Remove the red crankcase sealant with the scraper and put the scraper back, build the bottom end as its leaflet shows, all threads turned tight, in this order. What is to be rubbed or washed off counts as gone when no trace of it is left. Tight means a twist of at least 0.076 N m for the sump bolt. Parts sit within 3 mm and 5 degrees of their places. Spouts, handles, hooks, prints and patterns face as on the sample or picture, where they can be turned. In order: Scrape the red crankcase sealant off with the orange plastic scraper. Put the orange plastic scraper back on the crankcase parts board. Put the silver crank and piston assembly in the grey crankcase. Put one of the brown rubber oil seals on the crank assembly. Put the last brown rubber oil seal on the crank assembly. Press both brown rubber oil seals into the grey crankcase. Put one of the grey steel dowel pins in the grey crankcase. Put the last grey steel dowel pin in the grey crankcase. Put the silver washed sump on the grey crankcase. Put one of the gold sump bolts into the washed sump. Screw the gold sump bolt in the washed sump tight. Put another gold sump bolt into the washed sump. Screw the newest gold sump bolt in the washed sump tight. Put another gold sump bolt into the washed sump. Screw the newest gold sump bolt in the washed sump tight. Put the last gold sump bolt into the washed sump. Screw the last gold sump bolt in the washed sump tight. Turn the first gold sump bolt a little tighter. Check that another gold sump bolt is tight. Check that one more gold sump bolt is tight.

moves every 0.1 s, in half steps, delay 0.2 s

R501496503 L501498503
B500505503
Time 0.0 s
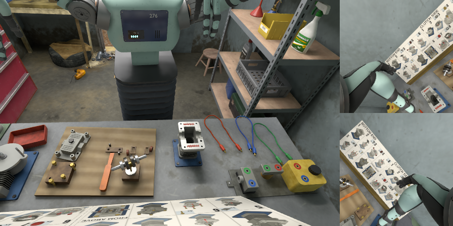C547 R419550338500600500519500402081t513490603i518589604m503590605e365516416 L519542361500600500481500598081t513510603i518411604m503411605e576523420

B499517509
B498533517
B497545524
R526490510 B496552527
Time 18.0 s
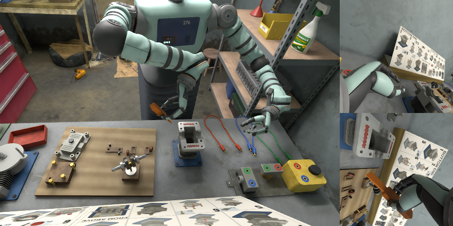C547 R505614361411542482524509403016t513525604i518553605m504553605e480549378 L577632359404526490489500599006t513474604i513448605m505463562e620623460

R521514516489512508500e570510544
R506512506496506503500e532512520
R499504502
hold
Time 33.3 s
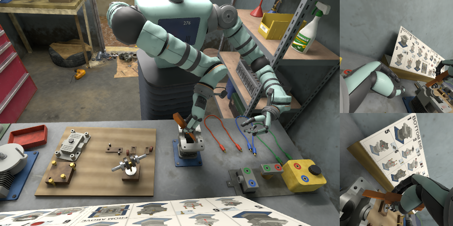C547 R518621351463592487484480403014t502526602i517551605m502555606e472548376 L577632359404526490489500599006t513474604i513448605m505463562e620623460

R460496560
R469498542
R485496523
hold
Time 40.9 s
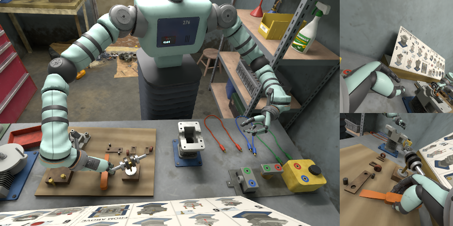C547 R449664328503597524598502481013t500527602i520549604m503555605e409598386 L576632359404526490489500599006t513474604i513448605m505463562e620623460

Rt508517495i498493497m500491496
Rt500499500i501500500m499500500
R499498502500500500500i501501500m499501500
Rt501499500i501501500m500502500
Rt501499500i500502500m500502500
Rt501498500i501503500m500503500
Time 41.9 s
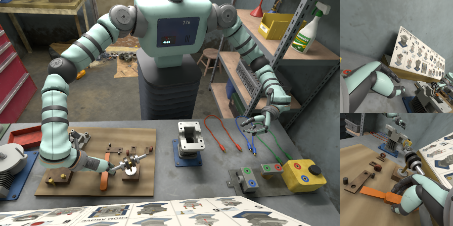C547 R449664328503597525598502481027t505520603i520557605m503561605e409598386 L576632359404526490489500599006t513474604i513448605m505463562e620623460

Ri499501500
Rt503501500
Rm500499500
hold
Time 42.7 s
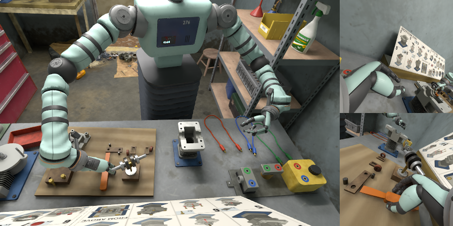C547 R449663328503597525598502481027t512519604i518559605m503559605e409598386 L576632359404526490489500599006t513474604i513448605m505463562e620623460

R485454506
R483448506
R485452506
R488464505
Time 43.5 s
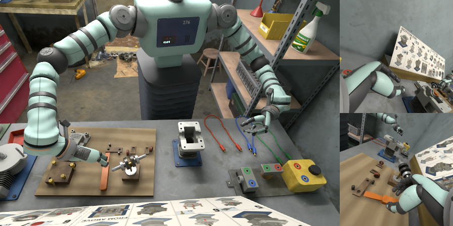C547 R444650329503597524598502481027t512519604i518559605m503559605e403590389 L576632359404526490489500599006t513474604i513448605m505463562e620623460

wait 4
R503496504
hold
hold
hold
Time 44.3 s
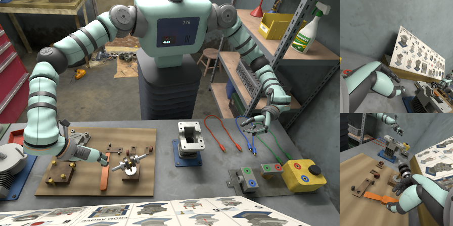C547 R445650329503597524598502481027t512519604i518559605m503559605e403590389 L576632359404526490489500599006t513474604i513448605m505463562e620623460

R501490503
R501482503
R501472503500504500500
R501462503499512502500t500497500i500503500m500503500
R503460502500528504500t500491500i500509500m500509500
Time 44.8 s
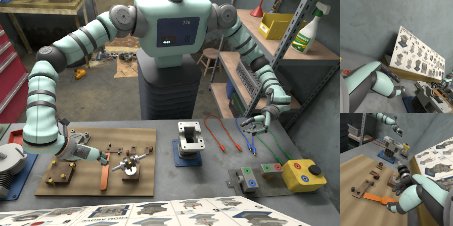C547 R445647329503597524598502479027t512519604i518559605m503559605e402588390 L576632359404526490489500599006t513474604i513448605m505463562e620623460

R506462501500544504500t500486500i500514500m500514500
R512466502499560506500t500483500i500517500m500517500
R517468503497572510500t500483500i500517500m500517500e470442529
R524472502497576510500
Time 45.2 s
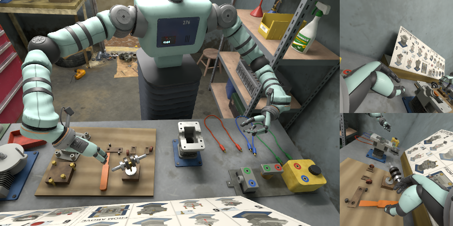C547 R447639329507597521582507443058t512505604i518576606m503575605e395581395 L576632359404526490489500599006t513474604i513448605m505463562e620623460

R530474500498576508500
R534478501500578509500
R537480500499578511500
R538484498497578510500
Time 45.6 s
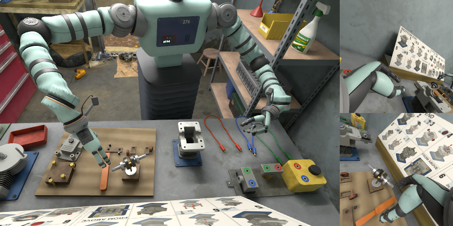C547 R453634329510598515537511408076t512495604i518584606m503584605e393569398 L576632359404526490489500599006t513474604i513448605m505463562e619622460

R537484495495578509500
R537484495497580510500
R538486498496580511500
R539490499496578511500
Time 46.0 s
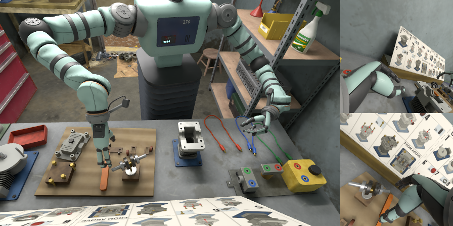C547 R462631328509599507478509403076t512495604i518584606m503584605e400570390 L576632359404526490489500599006t513474604i513448605m505463562e619622460

R539494499499578511500
R538498498499576511500
R532504500499572511500
R522510501500558509500
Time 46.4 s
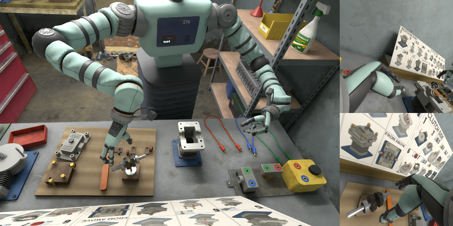C547 R470631326504600501428504430076t512495604i518584606m503584605e417571378 L576632359404526490489500599006t513474604i513448605m505463562e619622460

R517516503501540507500e574462475
R508516502501524503500e554456485
R500508500499512502500e529478493
R499504502e513494498
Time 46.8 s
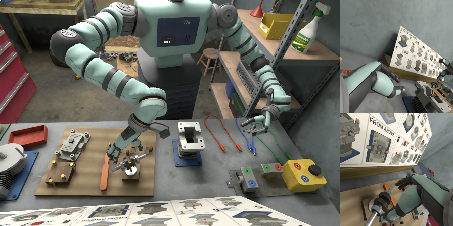C547 R473634326500600500412500452076t512495604i518584606m503584605e432565372 L577632359404526490489500599006t513474604i513448605m505463562e620623460

hold
hold
hold
R499502502
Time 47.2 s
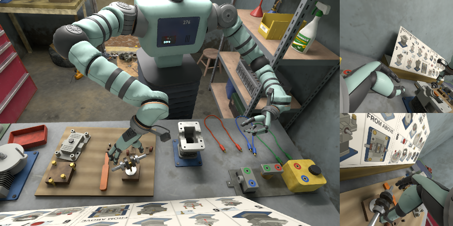C547 R473635326500600500412500453076t512495604i518584606m503584605e433564372 L576632359404526490489500599006t513474604i513448605m505463562e619622460

R499506502500498500500
R498514503498496499500
R498522503
R498522503500498500500
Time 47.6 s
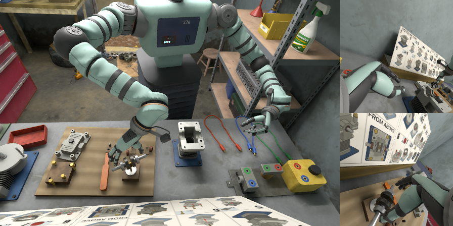C547 R473638326500600500413500451076t512495604i518584606m503584605e433565372 L577632359404526490489500599006t513474604i513448605m505463562e619622460

R499518502t501504500i500498500m500497500
R499512502t501506500i500496500m500495500
R499508502i500496500
Rt500505500i500496500m500495500
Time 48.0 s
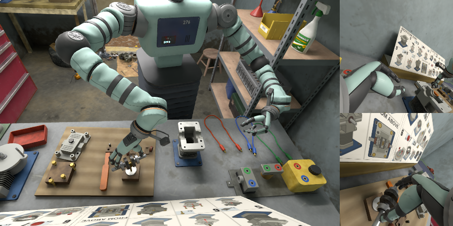C547 R473642326500600500413500451068t513500604i518581606m503581605e433568372 L576632359404526490489500599006t513474604i513448605m505463562e619622460

Rt500506500i500497500m500495500
Rt500506500i500497500m500495500
R499498502t500506500i500497500m500495500
Rt500501500i500497500m500501500
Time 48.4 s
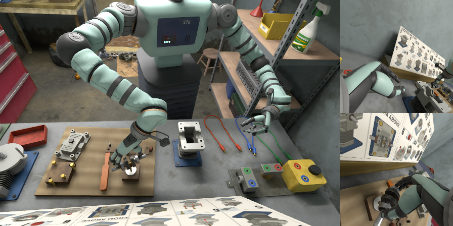C547 R473642326500600500413500451061t513503604i518576606m503577605e433569372 L576632359404526490489500599006t513474604i513448605m505463562e619622460

Ri500496500m500501500
Rt500509500m500497500
Rt501526498i499487500m500491499
R499496502t503540492i499477498m500486498
R499492502t503543489i499474497m500485498
R499484502i499473496m500484497
R499468502i499472496
R498454503500498500500
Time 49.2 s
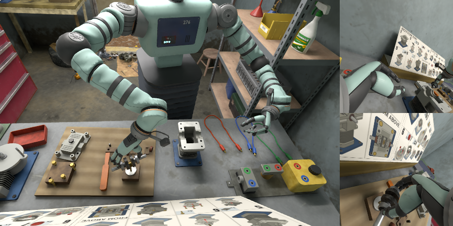C547 R473642326500600500413500451056t513507605i518575606m503576605e433568372 L576632359404526490489500599006t513474604i513448605m505463562e619622460

R500446504500488500500
R504440505500476500500
R511440509500460500500
R518444512500442500500
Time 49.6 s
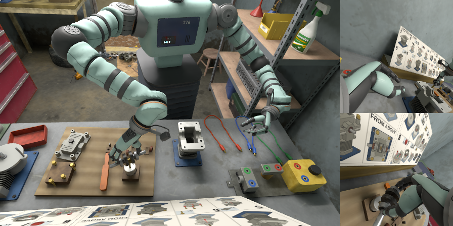C547 R473631327500600500418500443056t513507605i517575606m503576605e430562373 L576632359404526490489500599006t513474604i513448605m505463562e620622461

R529446518500430500500
R537448523500424500500
R547452526500422500500
R554456530501422498500
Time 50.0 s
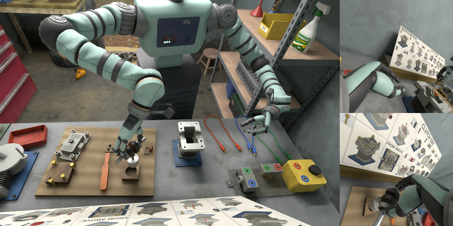C547 R479620330500600500456500410056t513507605i517575606m503576605e421559377 L576632359404526490489500599006t513474604i513448605m505463562e619622460

R559462533501422498500
R561468534501422498500
R561470534501422498500
R563474535501420498500
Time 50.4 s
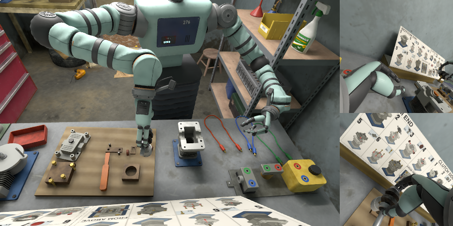C547 R492613337499600500514500401056t513507605i517575605m503576605e416560379 L576632359404526490489500599006t513474604i513448605m505463562e619622460

R565476536499420497500
R565480536499422497500
R565484536501422498500
R566486537503420499500
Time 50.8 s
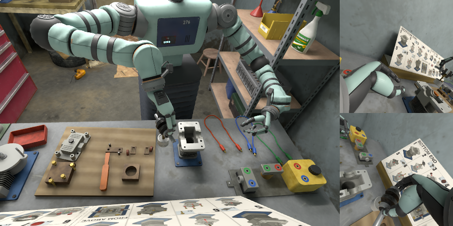C547 R504609343500600499563500422056t513507605i517575606m503576605e417562378 L576632359404526490489500599006t513474604i513448605m505463562e619622460

R566492537501420498500
R563498535501424498500
R551504528501432498500
R538508521501444498500
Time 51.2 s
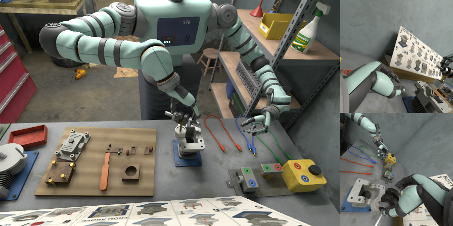C547 R518608351500600499596500471056t513507605i517575605m503576605e426568374 L576632359404526490489500599006t513474604i513448605m505463562e619622460

R523508515501462498500
R510506510500478500500
hold
R498496503498498499500
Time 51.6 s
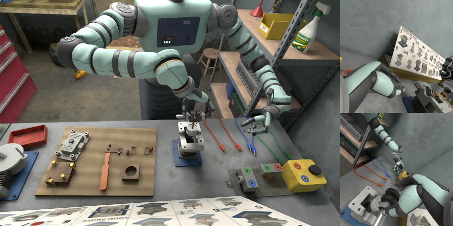C547 R526610354500600500600500508056t513507605i517575605m503576605e433573371 L577632359404526490489500599006t513474604i513448605m505463562e620622460

hold
Rt502541488m501484498
hold
hold
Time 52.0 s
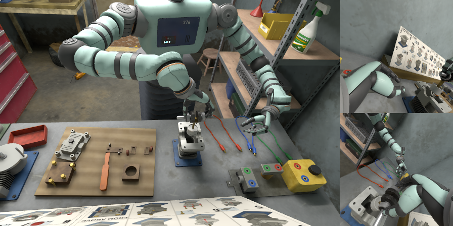C547 R526611355500600500599500510056t513507605i517575605m503576605e433573371 L576632359404526490489500599006t513474604i513448605m505463562e620622461

hold
R497494501
hold
hold
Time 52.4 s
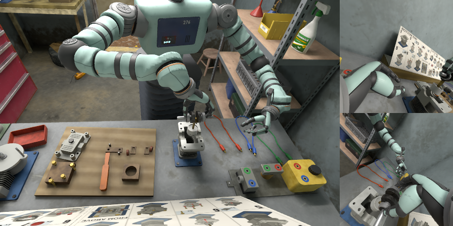C547 R526611354500600500599500510056t512507605i517575606m503576605e433573371 L577632359404526490489500599006t513474604i513448605m505463562e619622460

hold
R498498503
R498502503
R496510503498502499500
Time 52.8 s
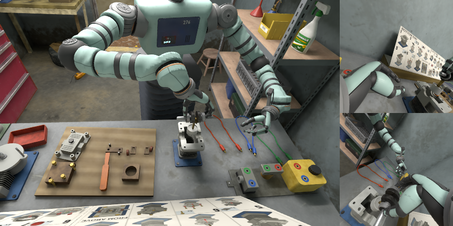C547 R526611354500600500599500510056t512507605i517575606m503576605e433573371 L577632359404526490489500599006t513474604i513448605m505463562e619622460

R496518503
R496528503498502499500
R498534503
R498538503
